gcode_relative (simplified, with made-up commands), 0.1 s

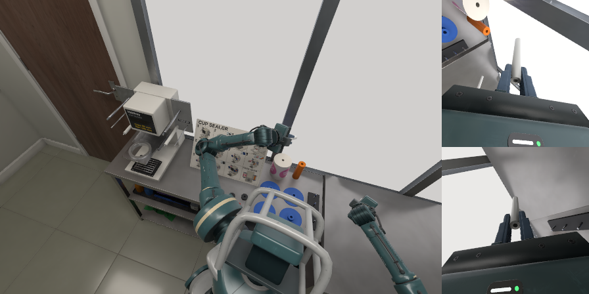R 611 -79 210, 75 7 -66, -65 -6 -75, 16. L 486 284 390, 84 -6 -54, 54 25 81, 17. Base. Camera -145 -30 1077, 40 50 -76, 80 -60 3

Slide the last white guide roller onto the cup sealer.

T1 G91 G1 X1.4 Y-2.9 Z0.4 A-0.1 B-1.3 C0.0 S0.0
T2 G91 G1 X0.0 Y0.0 Z0.0 A0.0 B0.0 C0.0 S0.0
